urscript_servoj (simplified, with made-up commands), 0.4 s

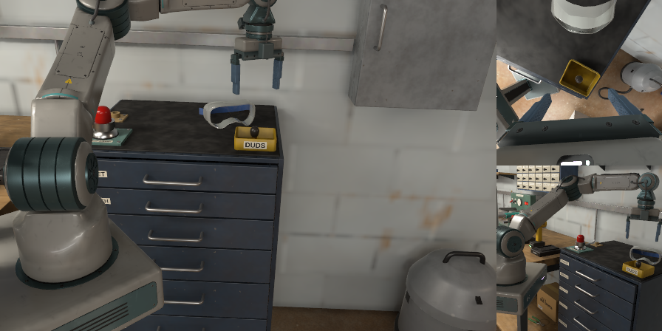R joints 126 -55 94 78 55 93 76, 605 124 160, 0 0 -100, 99 -17 0, 110. Torso joints 542. Base. Camera -101 -628 425, 61 67 -43, 75 -66 3
servoj([2.1905, -0.9621, 1.6460, 1.3654, 0.9628, 1.6260, 1.3312])
rq_move(0)
set_torso([0.542])
set_base([0.000, 0.000, 0.0000])

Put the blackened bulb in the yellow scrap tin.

halt
